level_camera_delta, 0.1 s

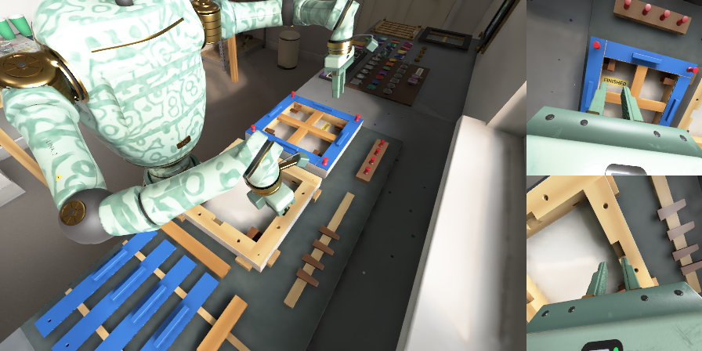R 33 487 319, 19 97 15, 65 -1 -76, 26. L 246 398 702, 18 98 -12, -57 0 -82, 26. Base. Camera 562, 1 76 65, 100 -1 0

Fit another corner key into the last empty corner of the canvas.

R516500457500547500500 L500500500 B500500500
